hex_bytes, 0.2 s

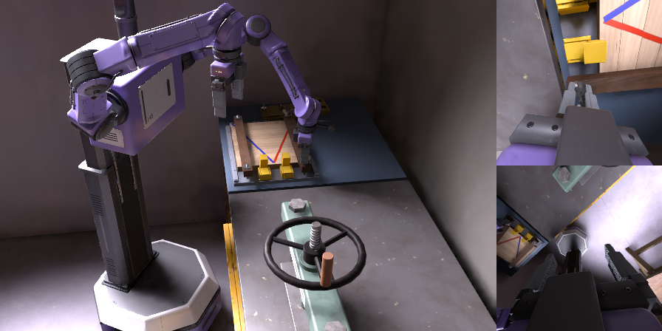R -58 648 1217, 0 100 0, -40 0 -92, 94. L 193 1109 1641, 0 100 0, 19 0 98, 18. Base. Camera 1197, -1 57 82, 100 1 0

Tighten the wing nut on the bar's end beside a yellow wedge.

8008008008008008000008008008007FF80090CFF1800800800
